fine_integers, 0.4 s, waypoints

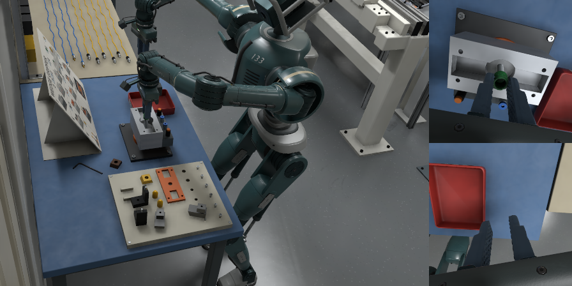R 392 -341 164, 1 0 -100, 29 -96 0, 24. L 450 -42 114, 0 0 -100, 0 -100 0, 19. Base. Camera 821 1250 1155, -34 -68 -65, -93 34 13
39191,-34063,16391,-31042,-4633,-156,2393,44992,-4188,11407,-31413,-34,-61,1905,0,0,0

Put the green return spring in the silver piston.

39219,-34068,16354,-31041,-4634,-153,2393,44896,-4113,7881,-31407,-35,-43,0,-8,-5,0
